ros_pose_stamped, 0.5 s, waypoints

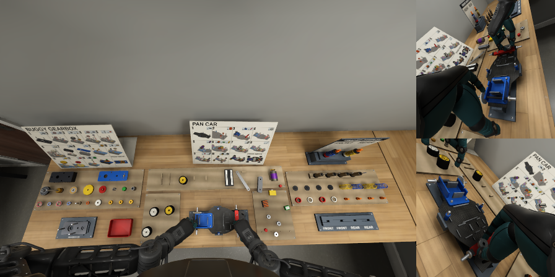R 77 -144 66, 1 -1 -100, 86 50 1, 9, tips 15 30 124, 15 62 126, 7 45 63, -10 43 56. L 81 94 110, 0 0 -100, -58 82 0, 48, tips 15 -3 125, 15 -90 126, 6 -43 74, -10 -40 66. Base. Head 0 69. Camera 216 0 887, 36 0 -93, 0 -100 0
right_pose: {position: {x: 0.0770, y: -0.1442, z: 0.0658}, orientation: {x: 0.499, y: 0.866, z: -0.002, w: 0.009}}
right_gripper: {position: 0.0086}
right_thumb: {thumb_x: 0.0153, thumb_y: 0.0296, thumb_z: 0.1245}
right_index: {index_x: 0.0153, index_y: 0.0615, index_z: 0.1258}
right_middle: {middle_x: 0.0068, middle_y: 0.0448, middle_z: 0.0629}
right_ring: {ring_x: -0.0102, ring_y: 0.0431, ring_z: 0.0561}
left_pose: {position: {x: 0.0813, y: 0.0936, z: 0.1097}, orientation: {x: 0.304, y: -0.953, z: -0.001, w: 0.002}}
left_gripper: {position: 0.0482}
left_thumb: {thumb_x: 0.0152, thumb_y: -0.0033, thumb_z: 0.1248}
left_index: {index_x: 0.0149, index_y: -0.0900, index_z: 0.1256}
left_middle: {middle_x: 0.0064, middle_y: -0.0431, middle_z: 0.0742}
left_ring: {ring_x: -0.0099, ring_y: -0.0405, ring_z: 0.0661}
base: {forward: 0.0000, left: 0.0000, turn_left: 0.000}
head: {pan: -0.002, tilt: 1.201}

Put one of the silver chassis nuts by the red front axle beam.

right_pose: {position: {x: 0.0768, y: -0.1445, z: 0.0648}, orientation: {x: 0.499, y: 0.866, z: -0.003, w: 0.001}}
right_gripper: {position: 0.0345}
right_thumb: {thumb_x: 0.0153, thumb_y: 0.0127, thumb_z: 0.1245}
right_index: {index_x: 0.0153, index_y: 0.0809, index_z: 0.1249}
right_middle: {middle_x: 0.0063, middle_y: 0.0445, middle_z: 0.0703}
right_ring: {ring_x: -0.0102, ring_y: 0.0418, ring_z: 0.0616}
left_pose: {position: {x: 0.0812, y: 0.0934, z: 0.1099}, orientation: {x: 0.312, y: -0.950, z: -0.001, w: 0.001}}
left_gripper: {position: 0.0485}
left_thumb: {thumb_x: 0.0153, thumb_y: -0.0033, thumb_z: 0.1247}
left_index: {index_x: 0.0148, index_y: -0.0898, index_z: 0.1256}
left_middle: {middle_x: 0.0064, middle_y: -0.0431, middle_z: 0.0743}
left_ring: {ring_x: -0.0099, ring_y: -0.0405, ring_z: 0.0662}
head: {pan: -0.005, tilt: 1.201}
